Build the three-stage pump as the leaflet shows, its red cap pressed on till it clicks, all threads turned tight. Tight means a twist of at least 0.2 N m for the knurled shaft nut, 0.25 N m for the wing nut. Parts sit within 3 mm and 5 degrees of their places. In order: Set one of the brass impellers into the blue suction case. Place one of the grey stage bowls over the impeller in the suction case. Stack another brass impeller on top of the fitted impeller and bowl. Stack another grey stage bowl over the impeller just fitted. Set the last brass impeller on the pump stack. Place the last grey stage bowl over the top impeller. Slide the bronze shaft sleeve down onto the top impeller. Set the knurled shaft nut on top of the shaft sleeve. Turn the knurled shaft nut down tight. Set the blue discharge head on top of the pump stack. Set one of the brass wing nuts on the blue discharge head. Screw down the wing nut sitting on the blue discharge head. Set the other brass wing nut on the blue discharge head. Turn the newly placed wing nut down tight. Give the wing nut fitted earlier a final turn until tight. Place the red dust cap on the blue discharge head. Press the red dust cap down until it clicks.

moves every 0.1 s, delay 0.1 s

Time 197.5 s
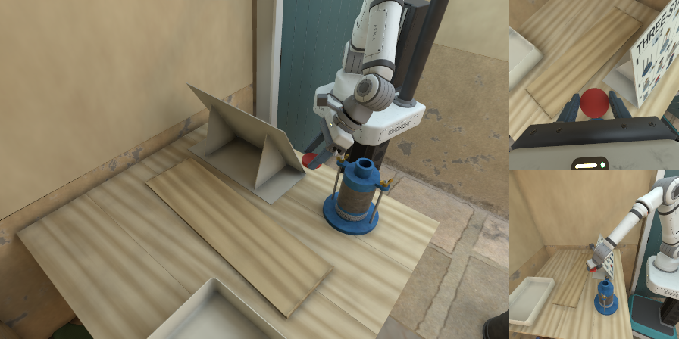C542 R534639415445583496494500600054e582535491

R558492511500482499500
R558493511501482500500
R558496510501482500500
R557499509500483500500
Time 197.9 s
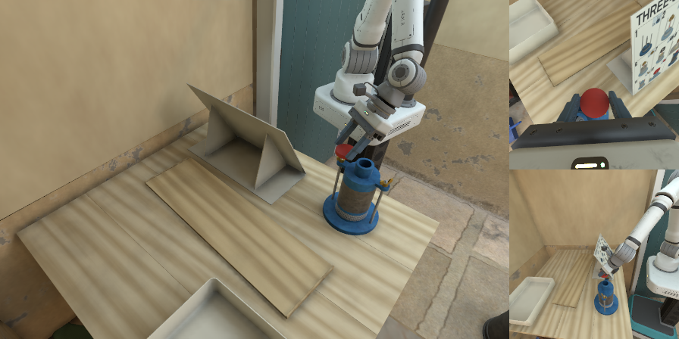C542 R557636420448584484471500596054e591528503

R548502506500486499500
R535503504500489499500
R518503501
R507502500
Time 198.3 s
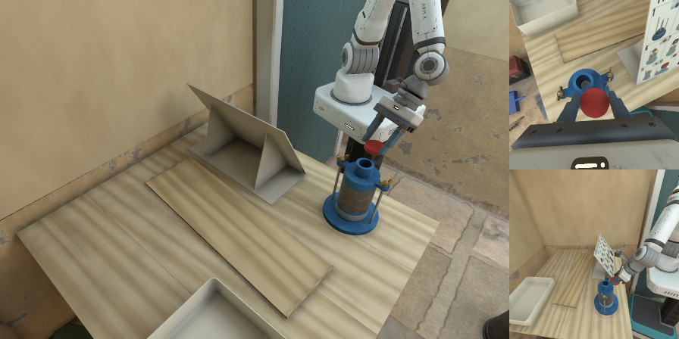C542 R576636423452584474452500588054e596526509

hold
hold
hold
R491500491
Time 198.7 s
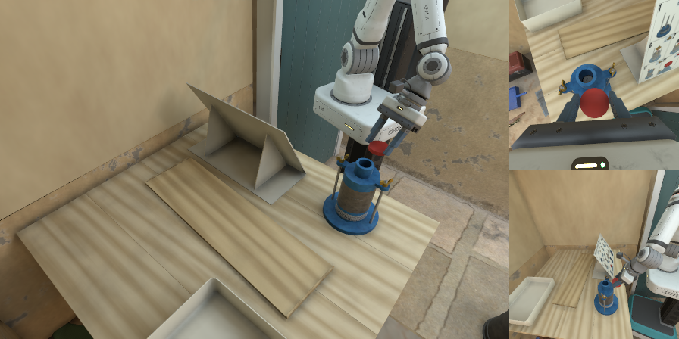C542 R578636423453584473451500587054e596526509

R482501482
R474503475
R473503473
R480506480
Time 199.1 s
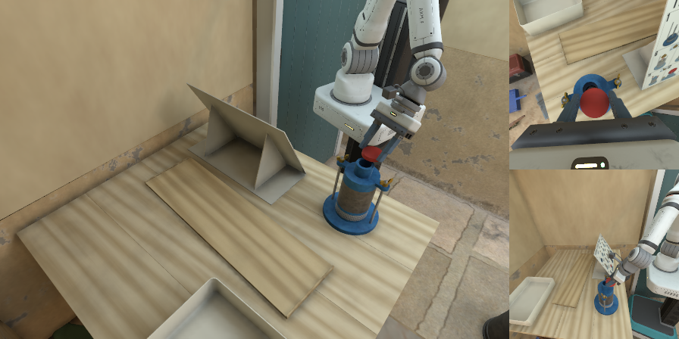C542 R571637416453584473451500587054e595528505

R489509489
R497511496
R500509499
hold
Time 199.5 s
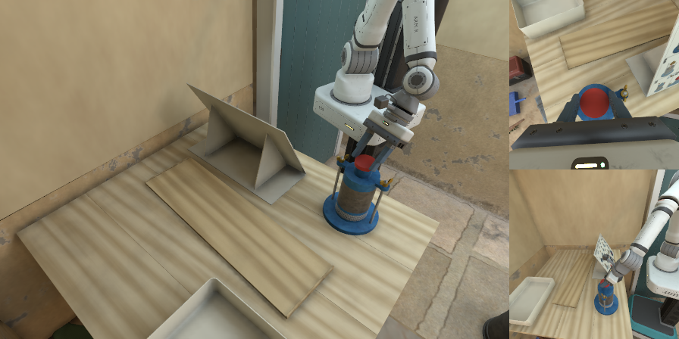C542 R566640412453584473451500587054e593530499

hold
hold
R501502500
R501501500
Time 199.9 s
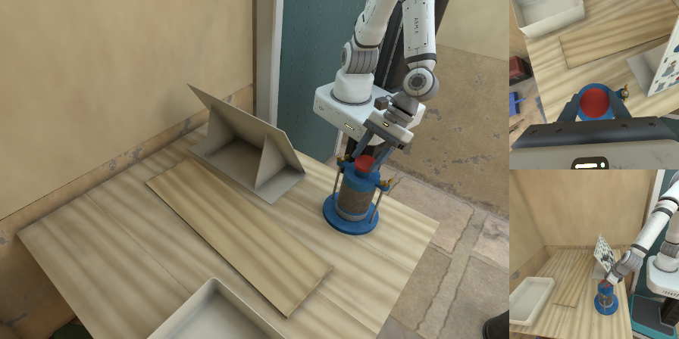C542 R567641412452584473451500587054e593530498

R501500501
hold
R501501501
R501502501
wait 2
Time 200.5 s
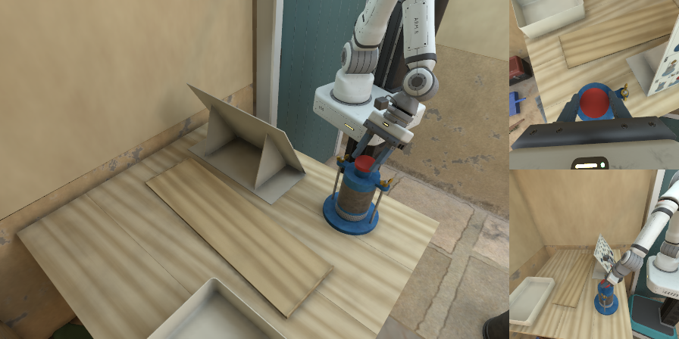C542 R567641412453584473451500587054e593530499

hold
R501501500500500500510
R501501500500500500509
hold
hold
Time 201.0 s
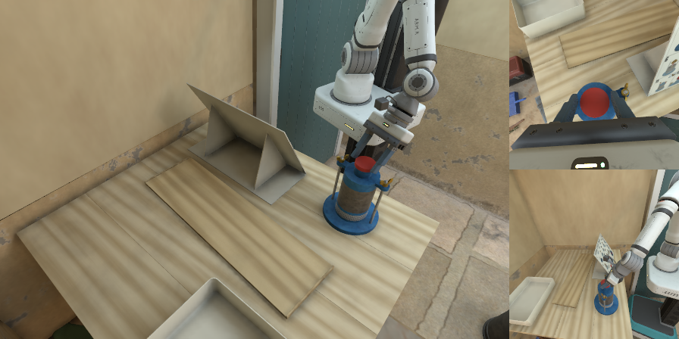C542 R567641412452584473450500587064e593530498

R499496501
R500490501
R500488500500500500465
hold
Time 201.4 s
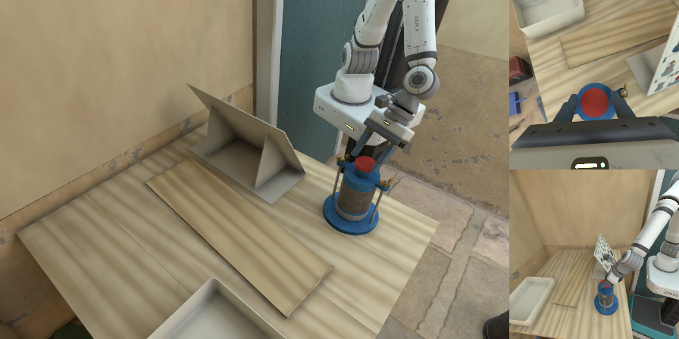C542 R567639412453584473451500587059e593530499

R500498500
hold
hold
hold
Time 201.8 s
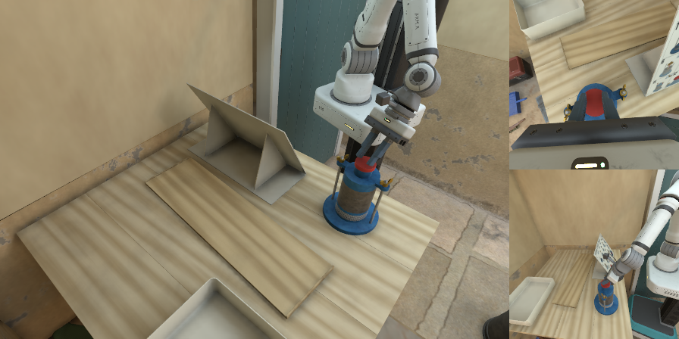C542 R567638412453584473450500587028e593529500

R500502500
R500506500
R499509499
R498509499
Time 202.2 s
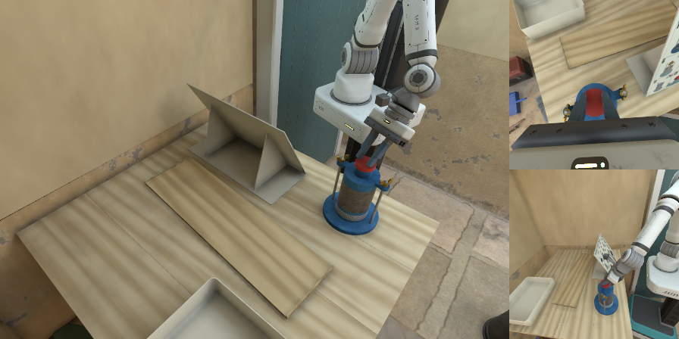C542 R567639412452584473450500587028e593530500

R498512498
R497514498
R496515498
hold
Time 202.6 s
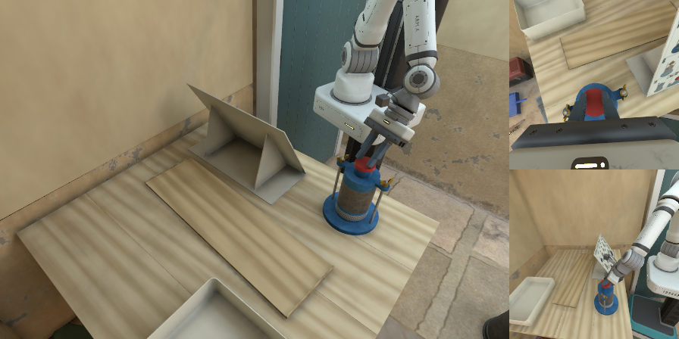C542 R567639412452583472450501587028e593530499

R497510498
R499500499
R500495500501500499537
hold
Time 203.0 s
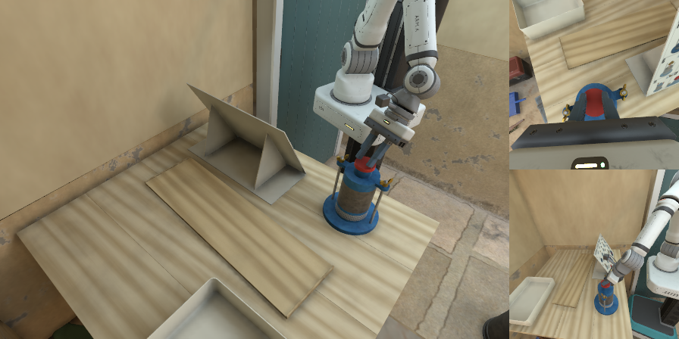C542 R567639412452584473450500587028e593530499

hold
hold
hold
hold
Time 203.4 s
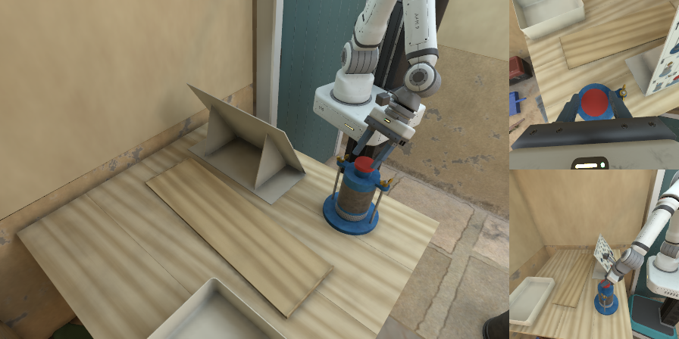C542 R567638412453584473451500587060e593530500

hold
hold
R500503499
R500508499
R499511499
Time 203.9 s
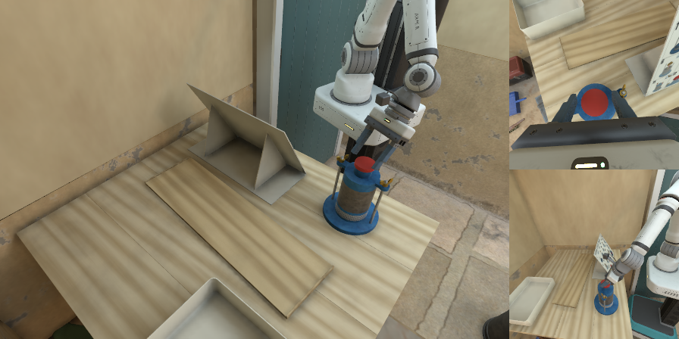C542 R567638412453584473450500587065e593530500

R499509500
hold
hold
hold
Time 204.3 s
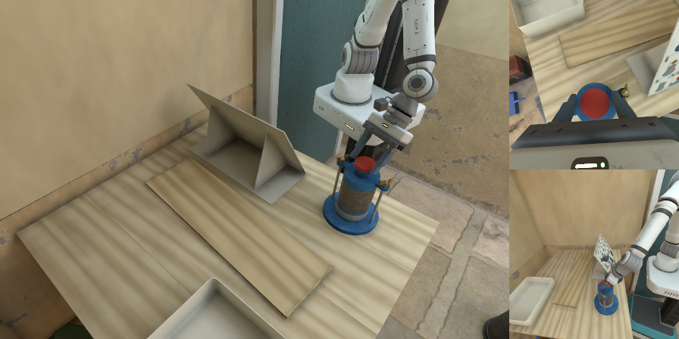C542 R567642412453584473450500587065e593531498

R500500500500500500460
R500500500500500500460
R500500500500500500460
R500500500500500500460
R500500500500500500490
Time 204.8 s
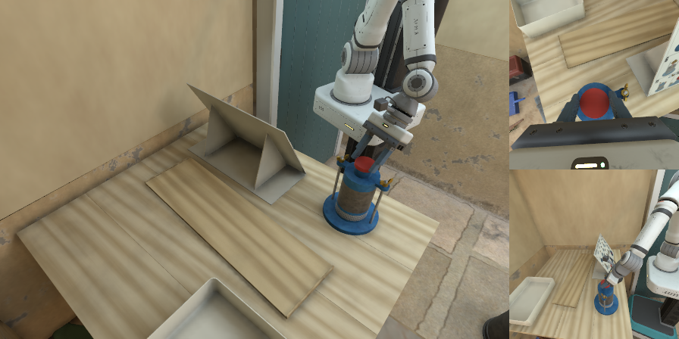C542 R567642412453584473450500587054e593531498

R500500500500500500490
R500500500500500500490
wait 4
R501498500
R501497500
R501496500
hold
hold
R501496500500500500514
hold
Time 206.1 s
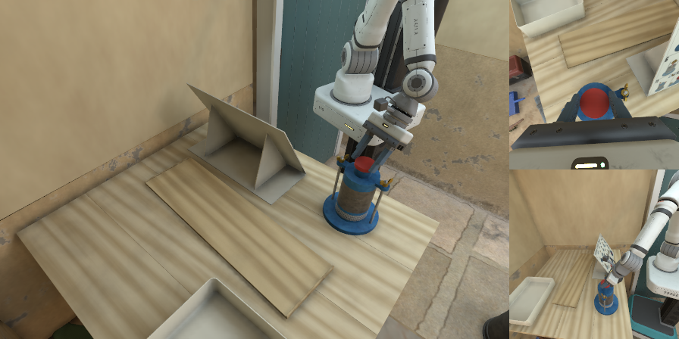C542 R567642412453584473451500587054e593531498

hold
hold
hold
hold
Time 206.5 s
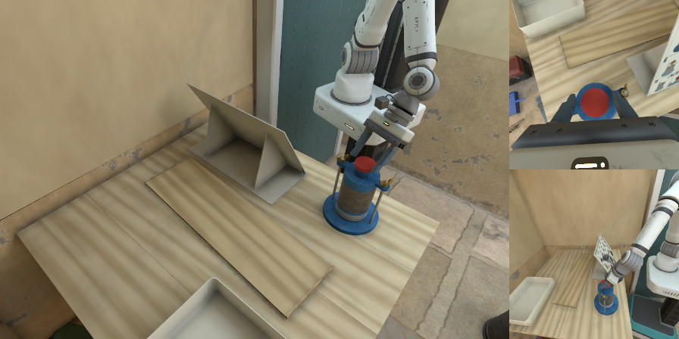C542 R567640412453584473450500587068e593530499

R503497503
R510490507
R518482511
R526475515
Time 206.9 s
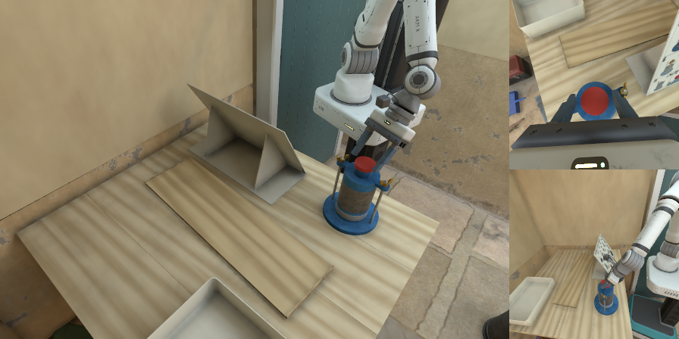C542 R568639413453584473451500587068e594529500

R530471517
R531469518
R527472516
R520479512
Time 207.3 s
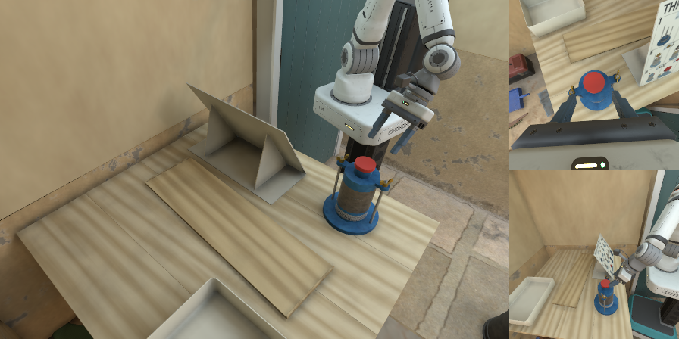C542 R579628419452584473450500587068e597526511

R512487507
R506494503
R502498501
R500500500
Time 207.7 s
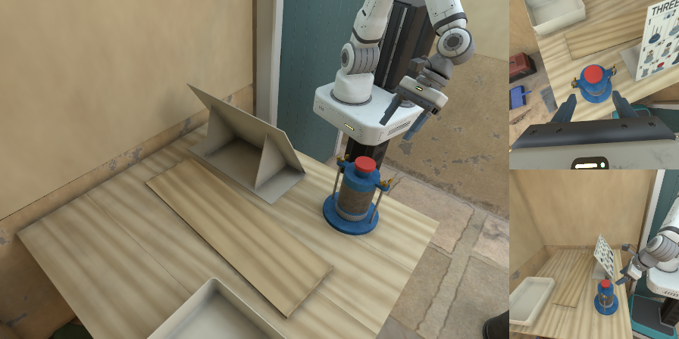C542 R585622422452584473451500587068e597524517

hold
hold
hold
hold
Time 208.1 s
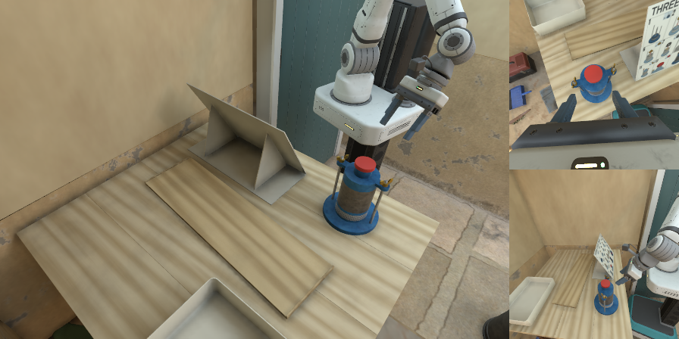C542 R585622422452584473451500587068e597524517

hold
hold
hold
hold
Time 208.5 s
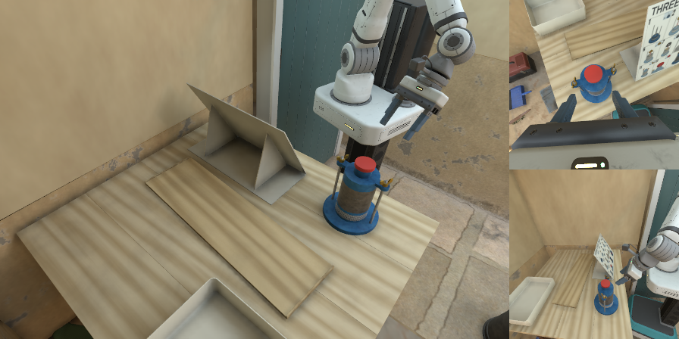C542 R585622422452584473451500587068e597524517

done
